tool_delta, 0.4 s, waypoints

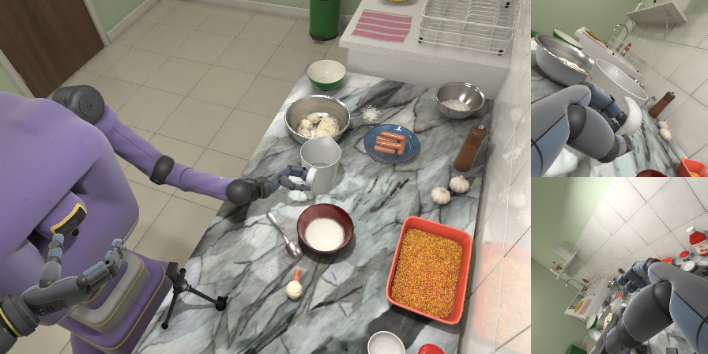R -337 536 304, 13 7 99, 98 13 -14, 83, tips 17 -11 104, 26 92 107, 7 92 107. L 48 900 685, 92 22 -31, -32 -1 -95, 8, tips 17 -27 106, 26 -50 107, 7 -50 107. Camera 1004, -7 78 62, 100 8 0

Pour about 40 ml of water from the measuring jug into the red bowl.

R500500500 L503501499500500500492t504470486i500522488m500513494
